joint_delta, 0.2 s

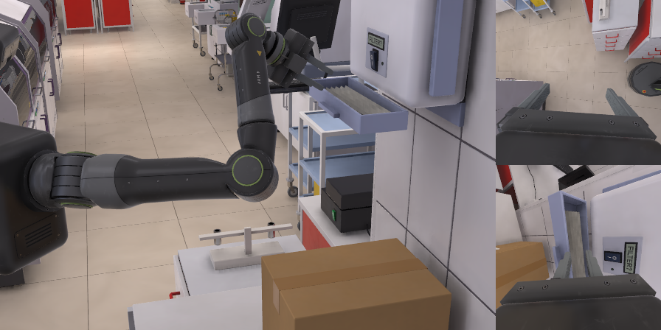R joints 60 80 100 47 -109 131, 514 -568 704, 69 -49 -53, 38 -38 84, 28. L joints 14 129 73 -47 86 -60, 426 561 701, 47 -5 -88, -69 -64 -33, 110. Torso joints 916. Camera -750 -1165 1042, 79 50 -36, 52 -85 -2

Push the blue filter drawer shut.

R426534616480502590472 L499500500500500500500
